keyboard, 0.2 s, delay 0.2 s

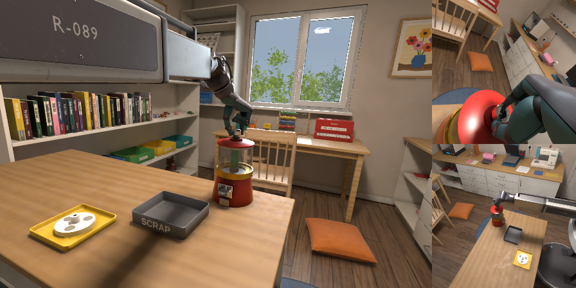R 75 134 741, 0 100 -1, 90 0 44, 8, tips 16 28 122, 15 68 123, 7 32 75, -8 28 68, -16 30 59. Base. Camera 380, 1 24 97, 100 -4 0

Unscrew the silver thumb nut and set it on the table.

> s1 q23 x8 thumb -1 0 -1 middle 0 0 -1 ring 0 0 -1
